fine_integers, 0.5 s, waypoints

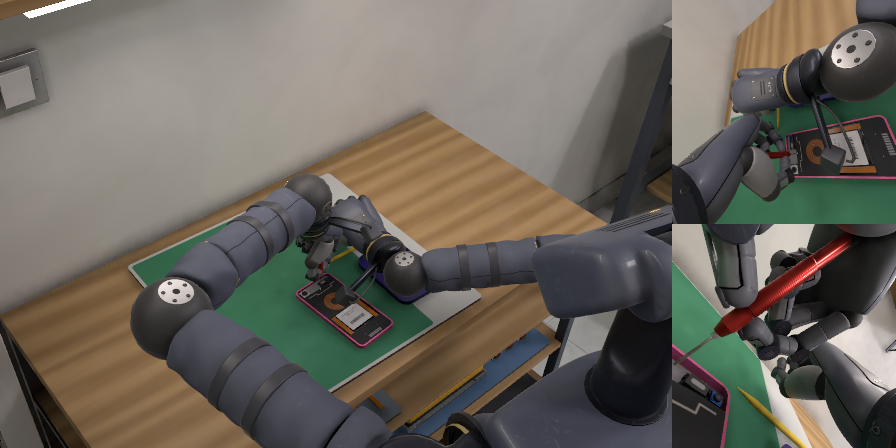R 721 29 835, 77 -5 -64, 62 31 72, 0, tips 35 65 102, 21 42 64, 5 40 64, -10 38 59, -22 38 55. L 594 112 848, -8 23 -97, -70 68 22, 0, tips 18 -36 107, 19 -57 108, 6 -45 63, -10 -43 56, -22 -42 51. Base. Camera -283 470 1796, 69 -31 -66, -39 -92 2
72055,2919,83500,13961,18731,6044,0,3474,6509,10195,2069,4175,6392,536,4004,6422,-986,3797,5900,-2212,3779,5484,59446,11209,84791,-11998,28611,3833,0,1799,-3637,10662,1893,-5725,10811,592,-4512,6307,-1027,-4275,5568,-2206,-4176,5113,0,0,0

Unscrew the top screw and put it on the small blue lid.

72071,2913,83504,13962,18728,6043,0,3431,6546,10167,2059,4167,6455,538,3973,6426,-988,3801,5892,-2180,3737,5499,59853,10795,84661,2169,29929,3212,0,1883,-4415,10259,1968,-5215,10530,597,-4504,6298,-1059,-4215,5616,-2166,-4174,5118,-1,-4,0
